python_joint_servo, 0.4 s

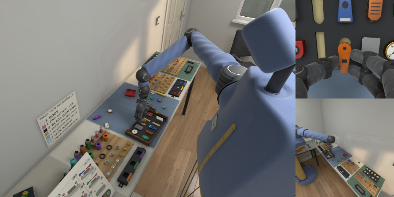R joints 87 78 -116 122 -65 -16 67, 493 -501 883, 1 0 -100, 43 90 0, 14, tips 0 -20 176, 15 18 178, -15 16 178. Torso joints 842. Base. Camera 382 504 1901, 6 -77 -63, -99 -14 7
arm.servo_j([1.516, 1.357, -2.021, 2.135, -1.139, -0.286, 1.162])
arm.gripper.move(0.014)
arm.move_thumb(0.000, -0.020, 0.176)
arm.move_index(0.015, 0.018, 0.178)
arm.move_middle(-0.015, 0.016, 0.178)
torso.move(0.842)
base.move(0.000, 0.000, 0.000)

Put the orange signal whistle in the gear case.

arm.servo_j([1.508, 1.354, -2.020, 2.130, -1.130, -0.285, 1.153])
arm.gripper.move(0.001)
arm.move_thumb(0.000, -0.015, 0.175)
arm.move_index(0.015, 0.015, 0.177)
arm.move_middle(-0.015, 0.012, 0.176)
